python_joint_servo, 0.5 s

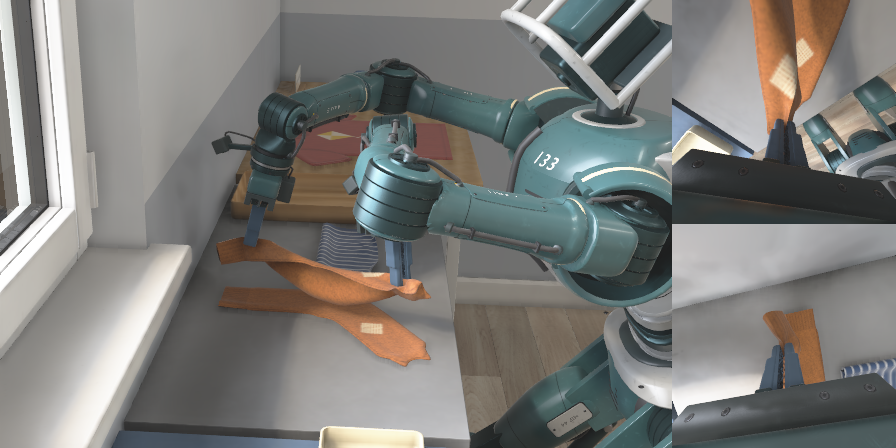R joints 101 21 -95 82 -91 84 -120, 556 -68 888, 24 0 -97, 2 -100 0, 4. L joints 106 22 -94 116 111 -95 37, 316 61 889, -11 16 -98, -82 -57 0, 4. Torso joints 254. Base. Camera 356 1307 1461, 4 -93 -37, -100 -6 3
right.servo_j([1.765, 0.361, -1.659, 1.424, -1.596, 1.458, -2.094])
right.gripper.move(0.004)
left.servo_j([1.853, 0.391, -1.633, 2.024, 1.943, -1.653, 0.650])
left.gripper.move(0.004)
torso.move(0.254)
base.move(0.000, 0.000, 0.000)

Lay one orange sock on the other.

right.servo_j([1.721, 0.590, -1.686, 1.582, -1.646, 1.412, -2.143])
right.gripper.move(0.006)
left.servo_j([1.787, 0.104, -1.671, 1.809, 1.924, -1.633, 0.688])
left.gripper.move(0.000)
